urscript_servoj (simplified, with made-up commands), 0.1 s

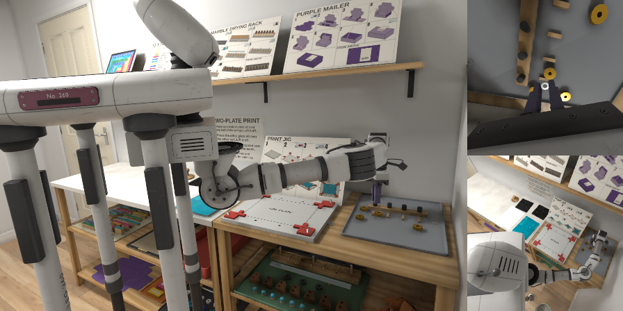R joints 9 96 -96 66 -82 87 -111, 824 262 869, 0 -1 -100, -21 -98 1, 15. Torso joints 592. Base. Camera 238 -739 1326, 5 97 -23, 99 -7 -7
servoj([0.1538, 1.6741, -1.6738, 1.1605, -1.4379, 1.5242, -1.9329])
rq_move(220)
set_torso([0.592])
set_base([0.000, 0.000, 0.0000])

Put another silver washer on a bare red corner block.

servoj([0.1465, 1.6774, -1.6593, 1.2842, -1.4387, 1.5202, -2.0371])
rq_move(226)
